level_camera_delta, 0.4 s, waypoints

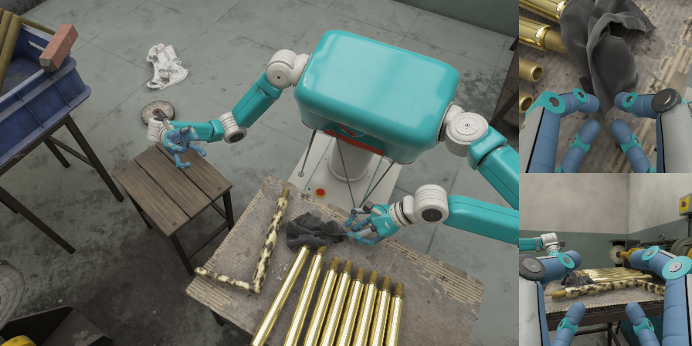R -190 789 596, 63 -37 -68, -34 66 -68, 62, tips 0 -38 123, 38 0 123, 0 38 123, -38 0 123. L 249 861 384, -66 75 2, -50 -47 73, 24, tips 0 20 120, 17 0 119, 0 -17 120, -16 0 119. Camera 1489, 0 83 55, 100 0 0

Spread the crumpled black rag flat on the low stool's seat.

R500500500500500500499t500500500i500500500m500500500r499500500 L483504501500500500517t500506503i509500504m500490504r490500504
